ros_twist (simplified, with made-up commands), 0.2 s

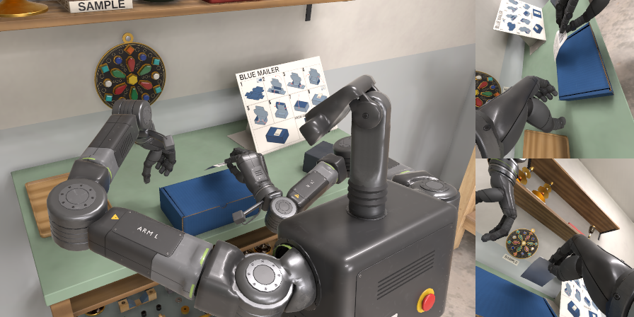R 530 -17 967, 95 -2 -32, 32 -1 95, 0, tips 15 40 124, 21 50 126, 4 51 124, -12 47 121, -27 49 109. L 593 173 952, 10 18 -98, -39 91 13, 50, tips 15 -14 124, 21 -80 125, 4 -79 126, -12 -80 121, -28 -82 110. Base. Camera -316 526 1569, 72 -48 -51, -54 -84 4

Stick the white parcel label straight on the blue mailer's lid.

right_twist: {linear: {x: -0.012, y: 0.158, z: -0.036}, angular: {x: 0.00, y: -0.03, z: -0.12}}
right_gripper: {position: 0.000}
right_thumb: {thumb_x: 0.000, thumb_y: 0.000, thumb_z: 0.000}
right_index: {index_x: 0.000, index_y: 0.000, index_z: 0.000}
right_middle: {middle_x: 0.000, middle_y: 0.000, middle_z: 0.000}
right_ring: {ring_x: 0.000, ring_y: 0.000, ring_z: 0.000}
right_little: {little_x: 0.000, little_y: 0.000, little_z: 0.000}
left_twist: {linear: {x: 0.037, y: -0.121, z: -0.047}, angular: {x: 0.27, y: 0.67, z: -0.21}}
left_gripper: {position: 0.050}
left_thumb: {thumb_x: 0.000, thumb_y: 0.000, thumb_z: 0.000}
left_index: {index_x: 0.000, index_y: 0.000, index_z: 0.000}
left_middle: {middle_x: 0.000, middle_y: 0.000, middle_z: 0.000}
left_ring: {ring_x: 0.000, ring_y: 0.000, ring_z: 0.000}
left_little: {little_x: 0.000, little_y: 0.000, little_z: 0.000}
cmd_vel: {linear: {x: 0.000, y: 0.000}, angular: {z: 0.00}}
